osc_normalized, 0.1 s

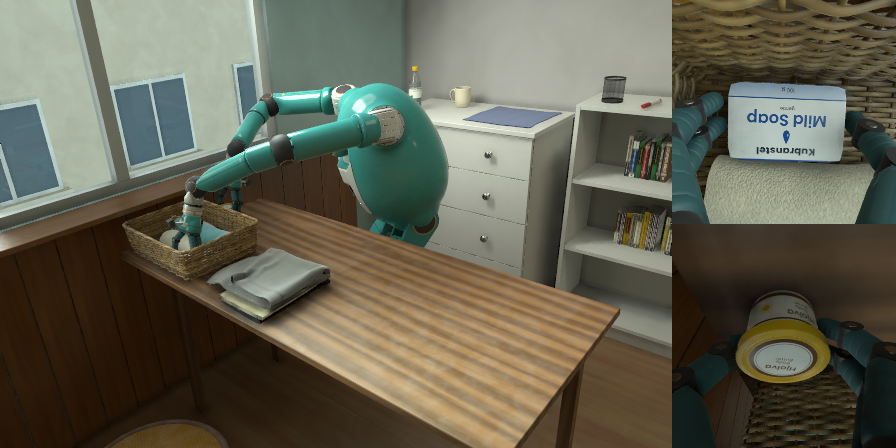R 581 -119 796, 29 19 -94, -56 83 -1, 56, tips 0 -39 145, 12 34 147, -12 34 147. L 732 249 793, 32 22 -92, 55 -83 0, 102, tips 0 60 145, 12 -59 147, -12 -59 147. Base. Camera 559 1859 1557, -18 -90 -40, -97 22 -6

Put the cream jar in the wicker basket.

[0.000, 0.000, 0.049, 0.000, 0.000, 0.000, 0.35, 0.000, 0.000, 0.000, 0.000, 0.000, 0.000, 0.000, 0.000, 0.000, -0.001, 0.000, 0.045, 0.000, 0.000, 0.000, -0.62, 0.000, 0.000, 0.000, 0.000, 0.000, 0.000, 0.000, 0.000, 0.000, 0.000, 0.000, 0.000]
